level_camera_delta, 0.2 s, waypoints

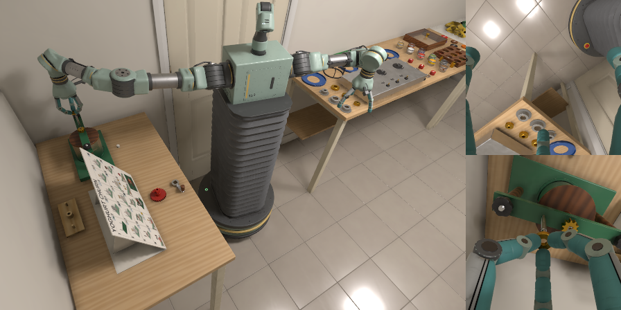R -640 862 1013, 0 100 -1, 31 -1 -95, 10, tips 0 -12 144, 13 7 145, -12 6 145. L 648 826 1148, 0 100 -1, -94 0 -35, 142, tips 0 82 147, 71 -41 147, -71 -41 147. Base. Camera 1113, 5 73 68, 100 -7 0

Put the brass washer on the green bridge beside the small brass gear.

R502503501501500500490t500504498i493496496m507497496 L500500500500500500500 B500500500
